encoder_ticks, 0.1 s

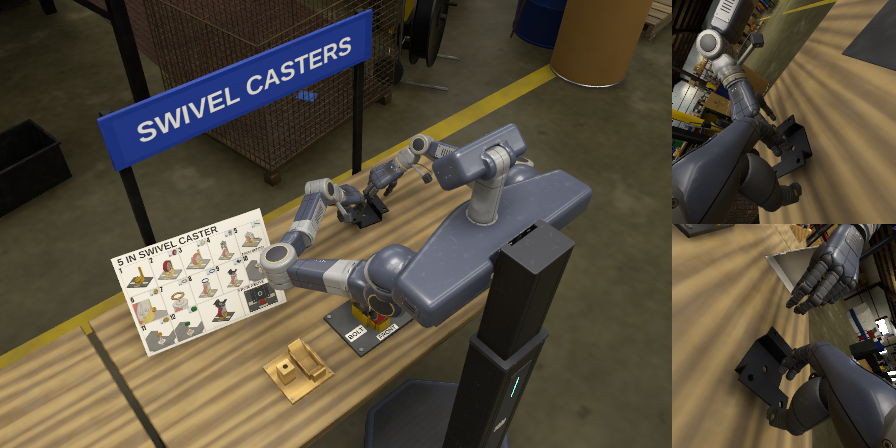R joints 52 67 -85 70 102 -58 -78, 578 -212 67, 27 3 -96, 19 98 8, 45, tips 15 17 124, 24 77 125, 6 77 125, -10 40 66, -21 39 60. L joints 20 76 -89 73 100 -49 -54, 539 -54 112, 21 -10 -97, 5 99 -9, 46, tips 15 -16 124, 24 -77 126, 6 -77 125, -10 -40 66, -21 -39 60. Torso joints 571. Base. Camera -498 831 1472, 54 -43 -72, -63 -78 -1
2644,2808,1082,2847,3206,1393,1165,45,15,17,124,24,77,125,6,77,125,-10,40,66,-21,39,60,2279,2913,1037,2876,3182,1495,1439,46,15,-16,124,24,-77,126,6,-77,125,-10,-40,66,-21,-39,60,571,0,0,2048

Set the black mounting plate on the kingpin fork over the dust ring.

2645,2808,1082,2848,3205,1394,1164,46,15,16,124,24,77,125,6,78,125,-10,40,66,-21,39,60,2161,2879,1087,2692,3249,1448,1228,46,15,-16,124,24,-77,126,6,-77,125,-10,-40,65,-21,-39,59,572,0,0,2048
